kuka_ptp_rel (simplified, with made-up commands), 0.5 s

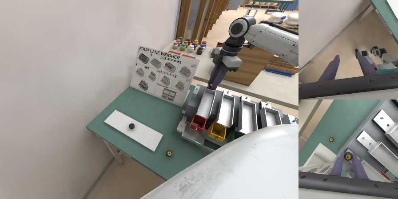R joints 72 83 -65 89 88 -97 121, 404 -536 987, 0 0 -100, -90 43 0, 29. L joints 129 78 -103 125 111 -105 49, 320 335 1091, 0 0 -100, 1 -100 0, 61. Torso joints 391. Base. Head -27 46. Camera 142 -37 1361, 61 -32 -72, -46 -89 0

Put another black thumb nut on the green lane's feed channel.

R: PTP_REL {A1 0.01, A2 -0.01, A3 0.01, A4 0.04, A5 -0.04, A6 -0.02, A7 0.32}
R: GRIP(41.6)
